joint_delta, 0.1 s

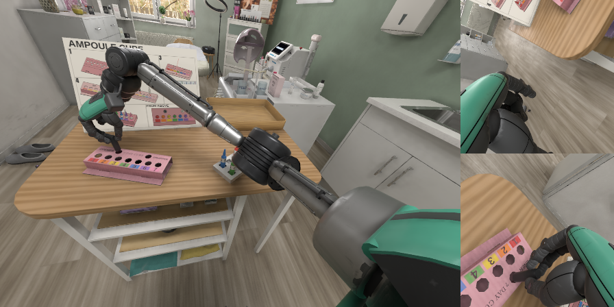R joints 86 9 -50 67 66 -79 -34, 650 34 907, 17 -9 -98, 27 96 -4, 8, tips 15 36 124, 24 59 125, 6 59 125, -10 43 56, -22 42 51. L joints 123 97 -93 124 85 -65 -12, 485 377 949, 19 28 -94, -82 57 1, 61, tips 15 5 124, 15 -99 126, 6 -44 74, -10 -40 66, -21 -39 60. Torso joints 152. Base. Head -30 28. Camera 188 -45 1199, 63 -44 -65, -48 -87 12

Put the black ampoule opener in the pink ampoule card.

R494503499506498503501492t500510497i499496498m500494497r500500500l501499500 L500500500500500500500501t500501500i500500500m500500499r500500500l500500500 B500500500
